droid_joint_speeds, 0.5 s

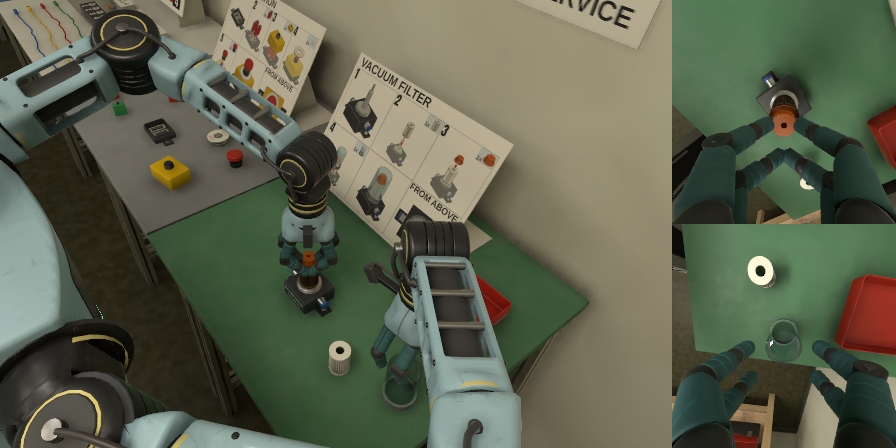R joints 106 63 -110 112 -86 81 -137, 443 -264 131, 0 0 -100, 100 8 0, 58, tips 19 -37 131, 19 37 131, -19 37 131, -19 -37 131. L joints 105 7 -112 86 -73 71 34, 449 -29 113, -1 0 -100, 77 -64 0, 17, tips 18 17 130, 19 -17 131, -19 -5 127, -19 6 127. Torso joints 726. Base. Camera 105 -465 762, 48 52 -71, 75 -66 2

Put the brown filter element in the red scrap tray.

[0.00, 0.00, 0.00, 0.01, 0.00, 0.00, 0.00, 0.48, 0.000, 0.000, 0.000, 0.000, 0.000, 0.000, 0.000, 0.000, 0.000, 0.000, 0.000, 0.000, 0.08, -0.10, -0.15, -0.18, 0.18, -0.07, 1.88, 0.98, 0.000, 0.000, 0.000, 0.000, 0.000, 0.000, 0.000, 0.000, 0.000, 0.000, 0.000, 0.000, 0.000, 0.000, 0.000, 0.000]
